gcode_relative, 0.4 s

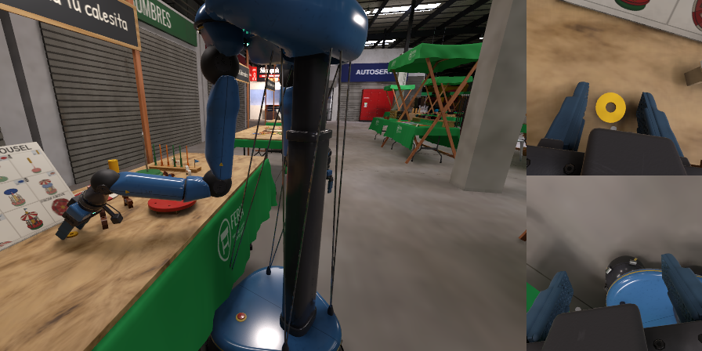R 42 -563 676, 0 0 -100, -98 18 0, 94. L 406 574 785, 59 34 -73, 50 -87 0, 52. Base. Camera -483 771 1168, 56 -78 -28, -81 -59 1

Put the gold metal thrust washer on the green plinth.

T2 G91 G1 X1.3 Y0.8 Z-1.9 A0.0 B0.0 C0.5 S23.9
